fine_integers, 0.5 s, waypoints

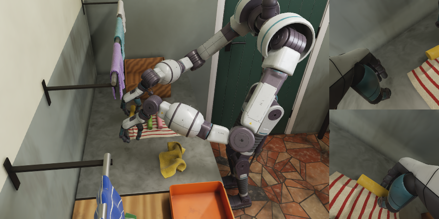R 738 -14 872, 1 -1 -100, 100 -3 1, 25, tips 21 36 153, 29 82 155, 6 81 154. L 735 218 878, -1 0 -100, -100 -1 1, 29, tips 21 -33 153, 30 -83 154, 6 -83 154. Base. Camera 666 1351 1913, -7 -79 -60, -100 10 -1
73809,-1375,87246,22503,21732,101,2520,2106,3561,15298,2944,8173,15453,595,8069,15389,73497,21765,87785,22219,-22105,-186,2937,2137,-3324,15296,2968,-8308,15446,626,-8294,15406,0,0,0

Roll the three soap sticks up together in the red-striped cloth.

69288,-335,84646,22466,21904,12,1129,2200,4380,15101,2927,7612,15325,606,7752,15286,73589,21867,87620,22227,-22137,-125,2992,2150,-3285,15304,2965,-8363,15452,627,-8316,15414,14,5,-1
